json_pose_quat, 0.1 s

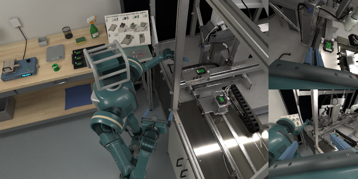R 327 -141 432, 3 96 -28, 99 1 15, 110. L 398 576 119, 67 43 -60, 54 -84 1, 9. Base. Camera 450 -717 1368, -24 58 -78, 96 27 -9
{"right": {"position": [0.327, -0.141, 0.432], "rotation": [0.381, -0.530, -0.601, -0.462], "gripper": 0.110}, "left": {"position": [0.398, 0.576, 0.119], "rotation": [0.123, -0.858, -0.254, -0.429], "gripper": 0.009}, "base": [0.000, 0.000, 0.000]}

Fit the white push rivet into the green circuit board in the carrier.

{"left": {"position": [0.446, 0.558, 0.112], "rotation": [0.113, -0.863, -0.238, -0.432], "gripper": 0.000}}
